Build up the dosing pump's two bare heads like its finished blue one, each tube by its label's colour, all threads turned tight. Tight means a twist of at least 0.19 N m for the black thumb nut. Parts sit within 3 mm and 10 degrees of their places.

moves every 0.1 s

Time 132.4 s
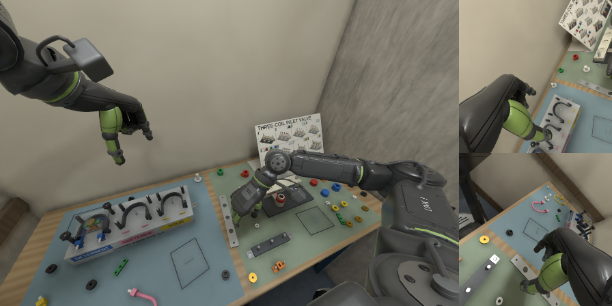C538 R516618314500600499419499441039t515506625i515576625m506544574r490540566l479539559e605567311 L452546316496600501473500404048t515497625i516411628m506456572r490460564l479461558e390522250

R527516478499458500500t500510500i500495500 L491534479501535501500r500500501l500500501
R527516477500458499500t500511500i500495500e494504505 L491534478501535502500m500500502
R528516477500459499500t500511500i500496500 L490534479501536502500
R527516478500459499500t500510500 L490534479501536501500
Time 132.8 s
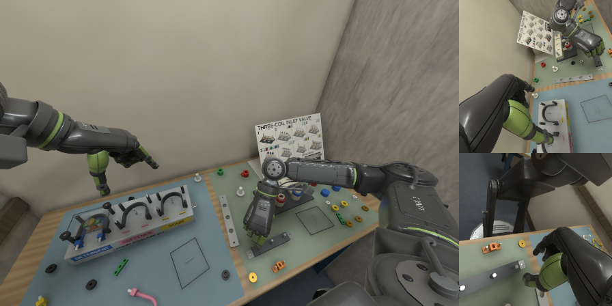C538 R528625305500600499468499405023t515519625i515570626m506544574r490540566l479539559e604569312 L448561308495600505428500431061t515505625i515401626m506456574r490460566l479461559e380537242

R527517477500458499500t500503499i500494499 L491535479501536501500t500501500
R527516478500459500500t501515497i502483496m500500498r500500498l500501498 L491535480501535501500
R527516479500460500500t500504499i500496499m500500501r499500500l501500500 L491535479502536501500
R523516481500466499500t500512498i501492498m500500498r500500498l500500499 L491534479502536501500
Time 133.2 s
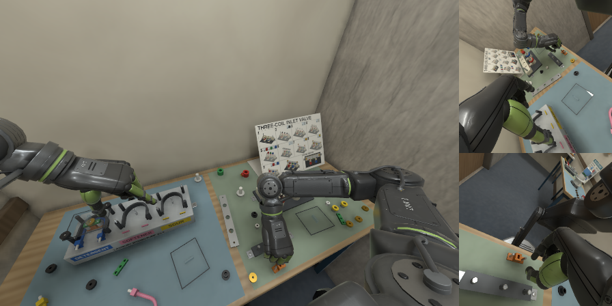C538 R540632296500600499527499404008t516529623i516560624m506544574r490540565l479539559e602573313 L445577299498600509403500477062t515506625i515401626m506456574r490460566l479461559e376550237

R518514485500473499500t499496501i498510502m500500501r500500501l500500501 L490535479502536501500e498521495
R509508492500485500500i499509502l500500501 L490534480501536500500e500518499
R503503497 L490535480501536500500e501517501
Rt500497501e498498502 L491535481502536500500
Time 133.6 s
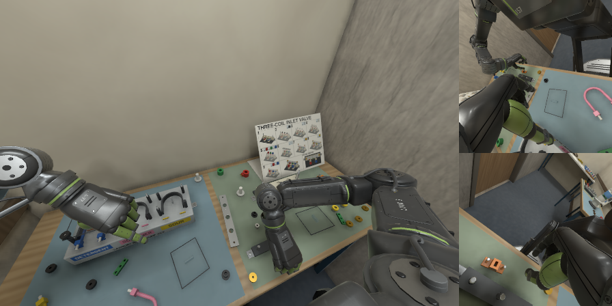C538 R543636293500600499545499411015t515526624i515568625m506544574r490540566l479539559e601575313 L440592291503599511405500530062t515506625i515401626m506456574r490460566l479461559e376559236

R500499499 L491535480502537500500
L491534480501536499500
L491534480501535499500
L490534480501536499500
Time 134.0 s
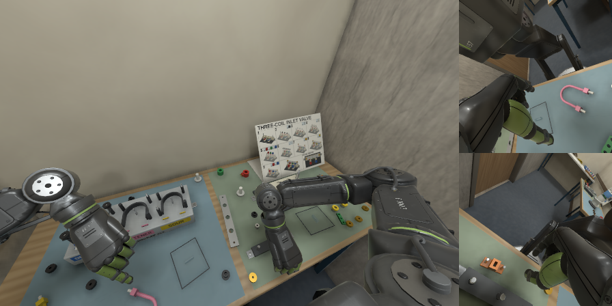C538 R543635293500600499545499411016t515525624i515568625m506544574r490540566l479539559e601574313 L437605284509599510428500570062t515506625i515401626m506456574r490460566l479461559e377566237

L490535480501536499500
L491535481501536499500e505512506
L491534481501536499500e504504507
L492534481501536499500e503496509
